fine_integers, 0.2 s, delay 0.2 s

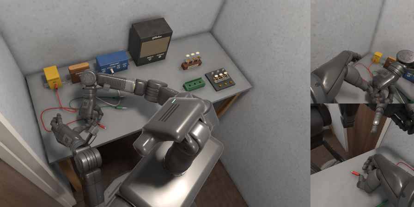R 392 -90 844, -46 -9 -88, -19 98 0, 9, tips 17 30 106, 17 65 108, 6 44 74, -10 40 66, -21 39 60. L 424 15 976, 48 -63 -60, -87 -44 -23, 96, tips 15 12 123, 21 -106 124, 4 -106 125, -13 -107 122, -28 -104 102. Base. Camera 13 231 1854, 20 -50 -85, -79 -59 16
39231,-9036,84355,2602,-26453,633,918,1711,2988,10624,1749,6460,10808,589,4352,7377,-960,4025,6607,-2139,3926,5957,42394,1497,97602,21313,-14764,12250,9600,1507,1200,12309,2108,-10569,12422,399,-10623,12529,-1253,-10685,12157,-2815,-10440,10220,0,0,0

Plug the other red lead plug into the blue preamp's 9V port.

37802,-9407,82324,2645,-28132,379,895,1721,2992,10624,1750,6395,10785,579,4356,7359,-966,4050,6557,-2128,3927,5979,42351,1463,97628,21318,-14778,12263,9600,1507,1200,12309,2108,-10569,12422,399,-10623,12529,-1253,-10685,12157,-2816,-10440,10220,7,-3,-1
